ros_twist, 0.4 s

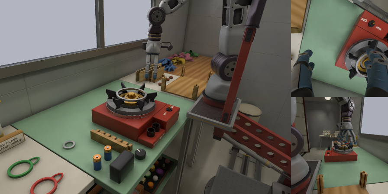R 607 209 200, 0 0 -100, -45 89 0, 126, tips 19 -77 145, 18 76 145, -18 76 145, -18 -78 144. Base. Camera 184 1004 486, 44 -79 -43, -86 -51 6

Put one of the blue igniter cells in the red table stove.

twist: {linear: {x: -0.024, y: 0.240, z: -0.004}, angular: {x: 0.00, y: 0.00, z: -0.23}}
gripper: {position: 0.112}
thumb: {thumb_x: 0.000, thumb_y: 0.014, thumb_z: 0.001}
index: {index_x: 0.000, index_y: -0.032, index_z: 0.000}
middle: {middle_x: 0.000, middle_y: -0.029, middle_z: 0.000}
ring: {ring_x: 0.000, ring_y: 0.030, ring_z: 0.002}
cmd_vel: {linear: {x: 0.000, y: 0.000}, angular: {z: 0.000}}
